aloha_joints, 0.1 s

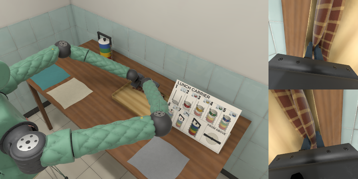R joints 87 35 -107 83 56 -51 -22, 1005 -191 814, 57 0 -82, 82 -3 57, 18. L joints 90 13 -113 74 59 -54 -14, 1006 -49 813, 57 0 -82, -82 3 -57, 8. Torso joints 643. Base. Camera 13 -840 1931, 55 49 -68, 66 -75 -1
[1.572, 0.229, -1.973, 1.283, 1.033, -0.951, -0.236, 0.07, 1.522, 0.603, -1.872, 1.446, 0.975, -0.891, -0.390, 0.17, 0.643, 0.000, 0.000, 0.000]

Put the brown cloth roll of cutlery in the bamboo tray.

[1.587, 0.233, -1.996, 1.314, 0.972, -0.938, -0.167, 0.06, 1.520, 0.615, -1.871, 1.477, 0.901, -0.880, -0.342, 0.13, 0.638, 0.000, 0.000, 0.000]
